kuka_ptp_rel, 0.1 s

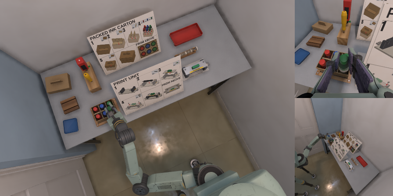R joints -80 66 51 112 126 84 -21, 770 313 181, 80 15 -59, 19 -98 1, 23. Torso joints 614. Base. Camera 504 200 1295, 20 -10 -97, -43 -90 0

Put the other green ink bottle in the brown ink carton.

PTP_REL {A1 -0.25, A2 -0.69, A3 0.51, A4 0.26, A5 0.51, A6 -0.37, A7 0.14}
GRIP(0.0)
